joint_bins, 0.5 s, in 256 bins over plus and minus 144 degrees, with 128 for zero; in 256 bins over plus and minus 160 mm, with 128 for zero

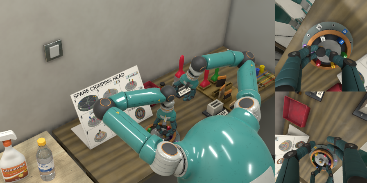R joints 109 76 -49 134 95 -97 -127, 427 -161 965, 31 6 -95, -80 -52 -29, 30, tips 0 -24 145, 12 23 147, -12 23 146. L joints 124 45 -76 125 -79 85 146, 342 9 876, -1 0 -100, 78 63 -1, 18, tips 0 19 145, 12 -15 146, -12 -17 147. Torso joints 362. Base. Camera -616 921 2172, 62 -48 -63, -60 -80 2

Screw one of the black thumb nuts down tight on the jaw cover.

128 128 128 128 128 128 128 61 128 128 128 128 128 128 128 128 128 128 128 128 128 127 128 128 5 128 128 128 128 128 128 128 128 128 128 128 128 128
